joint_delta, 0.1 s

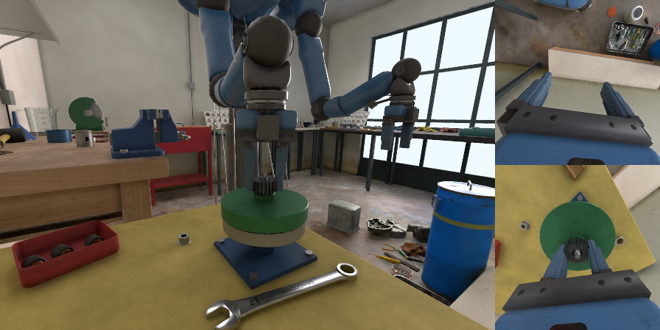R joints 12 27 77 0 -103 16, 583 -321 137, 0 0 -100, 47 88 0, 39. L joints 3 12 104 0 -115 -3, 493 237 163, 0 0 -100, 0 100 0, 94. Torso joints 834. Base. Camera 906 -533 248, -86 47 -20, 48 88 1

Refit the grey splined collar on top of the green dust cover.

R500499495500507500490
